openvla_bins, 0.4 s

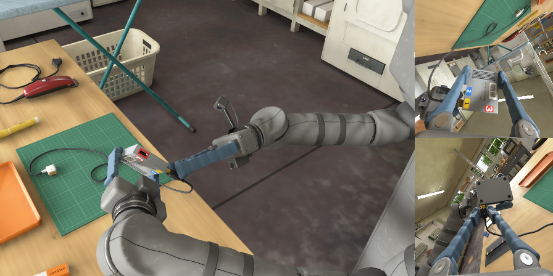R -53 59 729, -79 32 -53, -50 16 85, 17. L -142 57 748, -18 -37 91, -76 -53 -37, 69. Camera 676, 2 -75 -66

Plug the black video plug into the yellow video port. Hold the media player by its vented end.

123 124 125 127 132 126 0 129 129 128 128 129 128 121
